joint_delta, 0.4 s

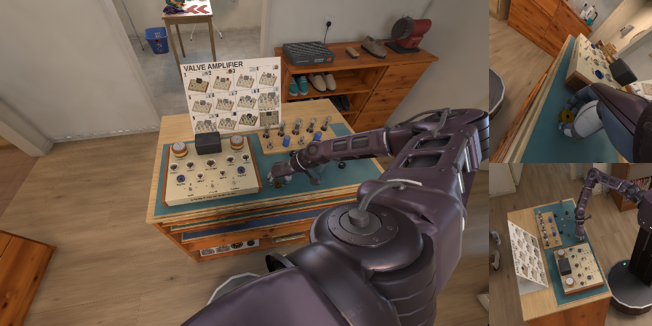R joints 52 88 -97 104 127 -21 -74, 333 -349 21, 0 0 -100, 64 77 0, 19, tips 13 23 104, 20 55 105, 5 55 105, -8 34 53, -18 33 48. Torso joints 759. Base. Head -35 53. Camera 111 -46 612, 50 -34 -79, -57 -82 0

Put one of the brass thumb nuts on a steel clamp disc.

R504506503507490496512485t502520493i498488497m499490496r500500497l500500498 B500500500
